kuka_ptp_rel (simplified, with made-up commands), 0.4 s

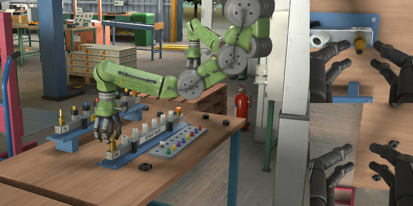R joints 40 -4 75 38 125 141 -5, 433 -495 205, 0 0 -100, 0 100 0, 28, tips 18 -22 147, 18 21 147, -18 21 147, -18 -21 147. L joints 16 9 35 61 132 132 16, 537 326 103, 0 0 -100, 17 99 0, 38, tips 18 27 147, 18 -27 147, -18 -26 146, -18 25 147. Torso joints 790. Base. Camera -148 1669 633, 34 -91 -26, -94 -35 0

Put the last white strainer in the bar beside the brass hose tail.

R: PTP_REL {A1 0.04, A2 0.02, A3 -0.06, A4 0.01, A5 0.05, A6 -0.04, A7 0.00}
R: GRIP(27.9)
L: PTP_REL {A1 -4.10, A2 -5.96, A3 8.89, A4 2.84, A5 -7.77, A6 10.82, A7 -3.65}
L: GRIP(38.5)
L: SET_index({index_x 0.0, index_y 1.5, index_z -0.1})
